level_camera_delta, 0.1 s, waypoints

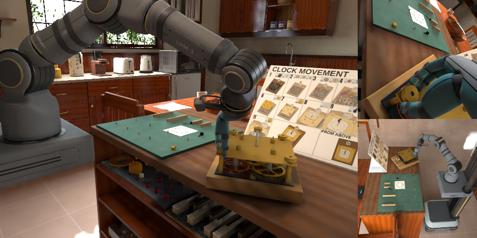R 107 226 581, 0 100 0, 3 0 100, 28, tips 13 19 104, 20 60 105, 5 60 105. Base. Camera 323, 0 26 97, 100 -1 0

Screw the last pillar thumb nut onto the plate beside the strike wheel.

R499500500500500500507t500497500i500504500m500503500 B500501500
